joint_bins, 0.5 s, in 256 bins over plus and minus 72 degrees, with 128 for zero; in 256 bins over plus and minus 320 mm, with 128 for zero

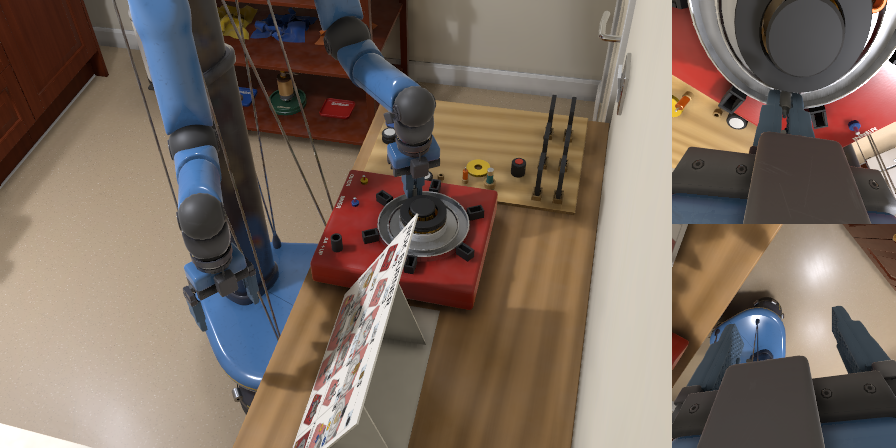R joints 40 11 103 0 -111 -20, 403 -487 146, 4 -3 -100, -34 -94 2, 94. L joints -30 24 79 0 -107 -8, 497 -27 116, -6 4 -100, -61 -79 0, 10. Torso joints 838. Base. Camera 1166 -1031 1259, -46 52 -71, 80 60 -8

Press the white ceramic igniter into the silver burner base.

128 128 128 128 128 128 255 128 128 124 128 132 128 0 128 128 128 128
